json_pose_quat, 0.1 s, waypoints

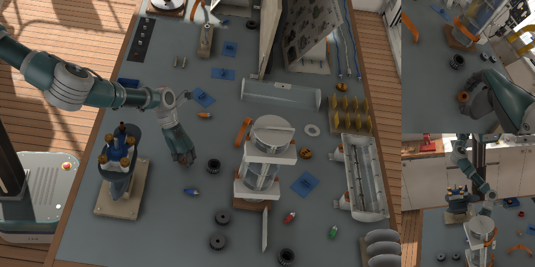R 657 -243 26, 0 -2 -100, 62 -78 2, 37, tips 15 21 124, 24 73 125, 6 72 125, -10 40 66, -22 39 59. Camera 596 -1042 1163, 9 62 -78, 100 -3 9
{"arm": {"position": [0.657, -0.243, 0.026], "rotation": [0.011, 0.944, 0.329, -0.003], "gripper": 0.037, "thumb": [0.015, 0.021, 0.124], "index": [0.024, 0.073, 0.125], "middle": [0.006, 0.072, 0.125], "ring": [-0.010, 0.040, 0.066], "little": [-0.022, 0.039, 0.059]}}

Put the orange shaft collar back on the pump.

{"arm": {"position": [0.657, -0.243, 0.016], "rotation": [0.012, 0.944, 0.329, -0.002], "middle": [0.006, 0.073, 0.125], "little": [-0.021, 0.040, 0.058]}}
